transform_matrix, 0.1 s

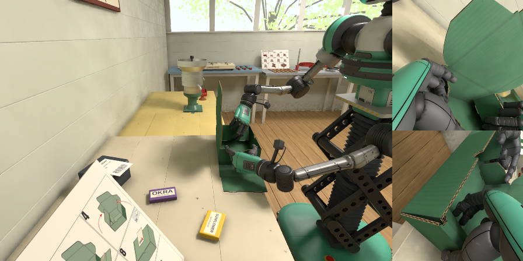R 526 -92 44, 49 -16 -86, 5 99 -16, 49, tips 15 15 125, 24 83 126, 6 75 125, -10 40 66, -21 39 59. L 541 109 75, -3 -100 -6, -100 3 0, 61, tips 18 7 123, 15 -96 126, 6 -43 74, -10 -40 67, -22 -39 60. Base. Camera 703 855 470, 0 -92 -40, -100 1 -1
right matrix: -0.872 0.047 0.487 0.526 -0.036 0.986 -0.160 -0.092 -0.488 -0.157 -0.859 0.044; gripper: 0.049; thumb: 0.015 0.015 0.125; index: 0.024 0.083 0.126; middle: 0.006 0.075 0.125; ring: -0.010 0.040 0.066; little: -0.021 0.039 0.059
left matrix: 0.003 -1.000 -0.028 0.541 -0.062 0.028 -0.998 0.109 0.998 0.005 -0.062 0.075; gripper: 0.061; thumb: 0.018 0.007 0.123; index: 0.015 -0.096 0.126; middle: 0.006 -0.043 0.074; ring: -0.010 -0.040 0.067; little: -0.022 -0.039 0.060
base: 0.000 0.000 0.000

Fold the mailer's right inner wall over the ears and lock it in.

right matrix: -0.865 0.050 0.500 0.528 -0.046 0.983 -0.178 -0.092 -0.500 -0.177 -0.848 0.041; gripper: 0.041; thumb: 0.016 0.024 0.124; index: 0.023 0.077 0.126; middle: 0.006 0.072 0.125; ring: -0.010 0.040 0.065; little: -0.021 0.039 0.060
left matrix: 0.014 -0.999 -0.030 0.539 -0.065 0.029 -0.997 0.108 0.998 0.016 -0.065 0.065; gripper: 0.060; thumb: 0.009 0.007 0.122; index: 0.011 -0.094 0.126; middle: 0.006 -0.043 0.075; ring: -0.010 -0.041 0.067; little: -0.021 -0.039 0.060
